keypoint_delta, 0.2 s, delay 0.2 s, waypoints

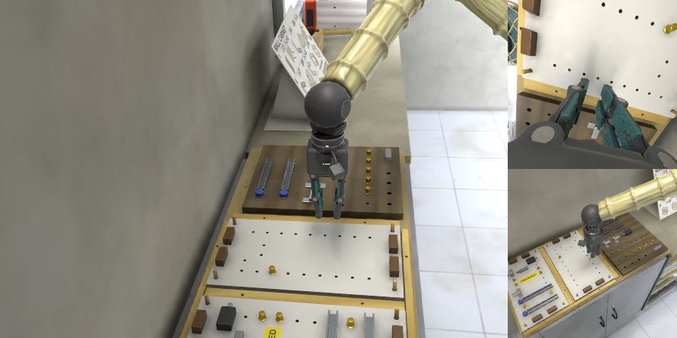R 98 680 951, -1 100 0, -98 -1 18, 24. Base. Camera 777, -4 52 85, 100 9 0

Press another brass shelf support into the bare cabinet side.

R561501569502500500502501500 B500500500
